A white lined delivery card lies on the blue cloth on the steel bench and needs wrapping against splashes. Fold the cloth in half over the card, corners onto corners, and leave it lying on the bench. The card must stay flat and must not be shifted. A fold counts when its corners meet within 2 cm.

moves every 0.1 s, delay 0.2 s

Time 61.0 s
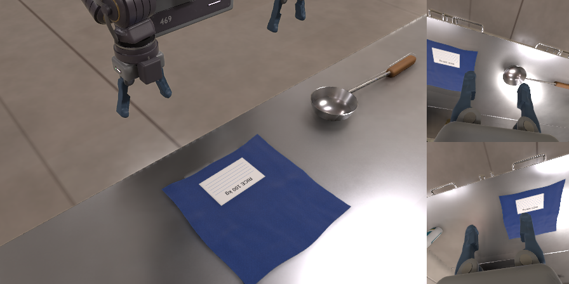C543 R470607388500600500578500563072e464539448 L540601450500600500577500563072e537536514

hold
B500496500
B500485500
B500471500
B500457500
B500447500
B500440500
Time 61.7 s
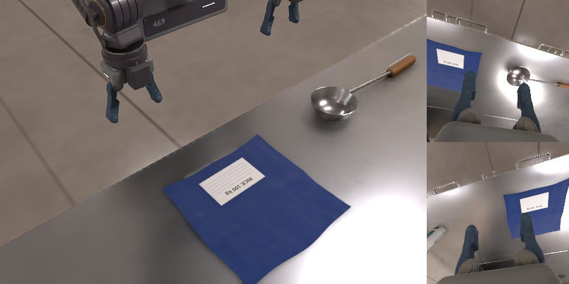C543 R462607381500600500578500563072e456539441 L532601443500600500577500563072e529536507

B500439500
B500441500
B500447500
B500457500
B500470500
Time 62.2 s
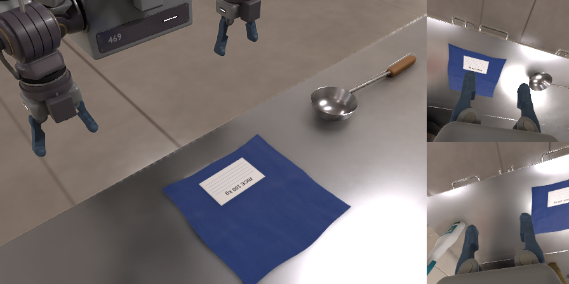C543 R437607361500600500578500563072e431539422 L508601423500600500577500563072e505536487

B500484500
hold
hold
hold
hold
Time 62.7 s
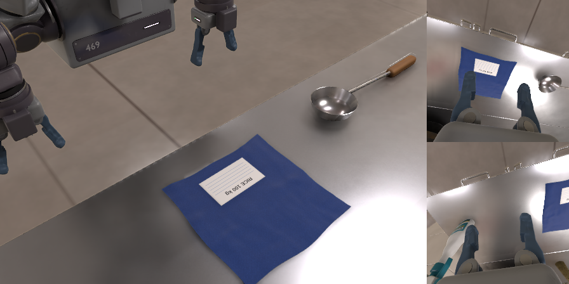C543 R431607356500600500578500563072e425539416 L501601418500600500577500563072e498536482

hold
hold
hold
R503500499499503500500 L502500499499497500500
R506501498499506499497 L504501497499494499497
R513503497498512498500 L509503493497488498500
